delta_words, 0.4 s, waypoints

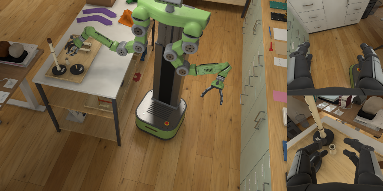R -615 1485 1678, -74 57 -35, -42 0 91, 44, tips 18 -30 147, 18 30 146, -18 30 146, -18 -30 147. L 517 1526 1208, -37 64 -67, -86 3 50, 126, tips 18 74 147, 18 -74 147, -18 -74 147, -18 74 147. Base. Camera 1607, 1 78 63, 100 -1 0

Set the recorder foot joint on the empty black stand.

R left 5 away 12 ccw 29 open 1t500500500i500499500m500499500r500500500 L right 0 tipaway 0 B500500500
